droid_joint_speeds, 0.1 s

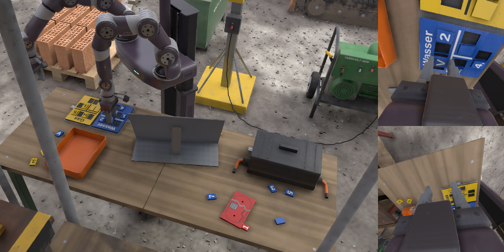R joints 3 41 18 74 0 47 56, 540 -211 194, -1 0 -100, -85 -53 1, 50. L joints -28 30 49 100 0 1 -26, 306 60 47, -1 1 -100, -81 -58 1, 37. Torso joints 837. Base. Camera 832 1311 1270, -46 -56 -69, -80 60 5

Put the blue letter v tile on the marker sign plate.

[0.00, -0.01, 0.00, 0.00, 0.00, 0.00, 0.00, 0.47, 0.00, 0.00, 0.00, 0.01, 0.00, 0.00, 0.01, 0.73, -0.001, 0.000, 0.000, 0.00]
